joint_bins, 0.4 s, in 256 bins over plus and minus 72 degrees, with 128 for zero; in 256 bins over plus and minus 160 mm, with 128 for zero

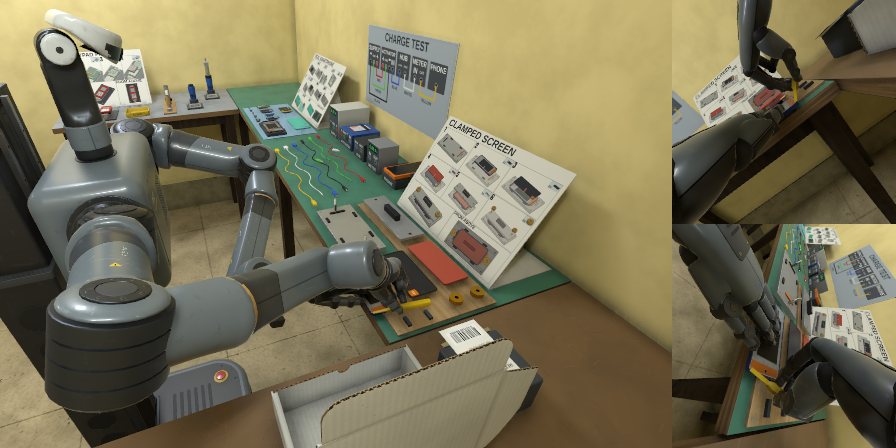R joints 83 105 -100 132 69 -23 -14, 544 -294 843, 44 -23 -87, 45 89 -1, 5, tips 16 34 123, 24 55 124, 6 55 124, -14 43 57. L joints 82 4 -99 99 23 -99 122, 447 -206 764, 36 0 -93, -93 -1 -36, 28, tips 57 -103 74, 33 -143 96, 6 -153 101, -22 -144 97. Torso joints 502. Base. Camera 228 -766 1398, 30 78 -55, 93 -36 0

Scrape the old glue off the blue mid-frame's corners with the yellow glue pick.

127 128 128 129 124 128 132 0 129 128 128 128 128 128 128 128 127 128 128 128 128 128 128 128 128 128 128 35 128 128 128 128 128 128 128 128 128 128 128 128 128 128 128 128
